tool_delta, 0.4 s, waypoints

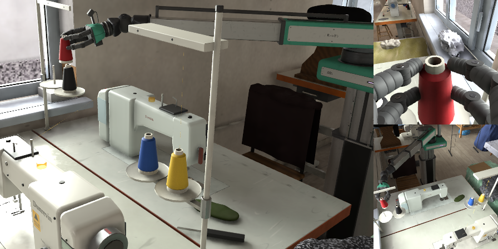R -446 342 1691, -84 24 -48, -49 0 87, 25, tips 18 -21 146, 18 20 146, -18 22 146, -18 -23 146. Camera 735, 2 37 93, 100 -4 0

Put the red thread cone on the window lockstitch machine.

R511517544498500500486t500511497i500485495m500484495r500517494
